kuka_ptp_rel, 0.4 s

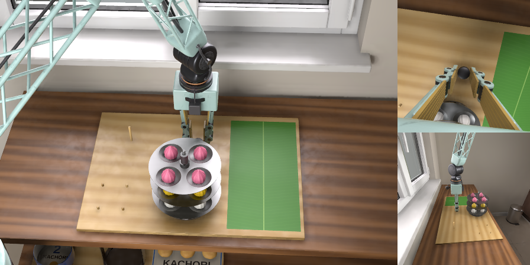R joints 42 53 105 0 22 -42, 598 -509 55, 0 0 -100, 1 -100 0, 33. Torso joints 228. Base. Camera -663 -647 1509, 66 7 -75, 8 -100 -2

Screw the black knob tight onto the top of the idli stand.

PTP_REL {A1 0.00, A2 -0.78, A3 0.21, A4 0.00, A5 0.52, A6 -0.01}
GRIP(21.7)
